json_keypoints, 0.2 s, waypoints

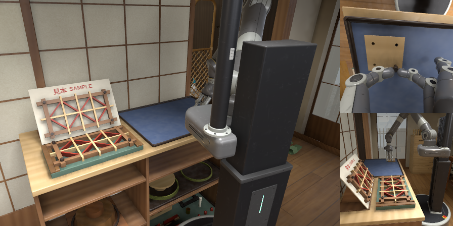R 512 -176 851, -1 4 -100, -21 98 4, 6, tips 0 -17 158, 30 104 172, 0 12 160, -30 104 172. Base. Camera -650 575 1432, 84 -36 -41, -38 -93 3
{"arm": {"points": [512.5, -179.8, 970.9, 514.3, -188.3, 850.5, 508.8, -162.8, 851.5], "thumb": [0.0, -17.0, 157.8], "index": [30.3, 104.0, 171.8], "middle": [0.0, 12.4, 159.8], "ring": [-30.3, 103.8, 172.0]}, "base": [0.0, 0.0, 0.000]}

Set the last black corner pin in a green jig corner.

{"arm": {"points": [511.4, -168.2, 1006.4, 513.1, -174.7, 886.2, 508.9, -155.1, 886.7], "thumb": [0.0, -12.0, 154.8], "index": [30.3, 97.2, 175.0], "middle": [0.0, 4.5, 155.8], "ring": [-30.3, 97.0, 175.2]}, "base": [0.1, 0.0, 0.000]}
